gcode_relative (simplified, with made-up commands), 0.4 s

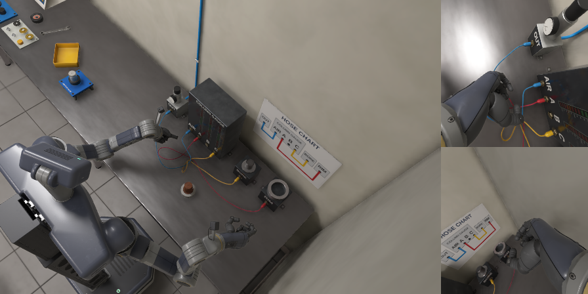R 438 -463 397, 78 37 -50, 42 -91 0, 10, tips 17 29 106, 17 65 108, 7 44 74, -10 40 66, -21 39 59. L 576 84 115, 57 -52 -64, 2 -77 64, 21, tips 17 -22 107, 17 -72 108, 6 -44 74, -10 -41 66, -21 -39 60. Base. Camera 45 -571 1607, 39 27 -88, 71 -69 10

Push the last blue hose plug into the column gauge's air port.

M2
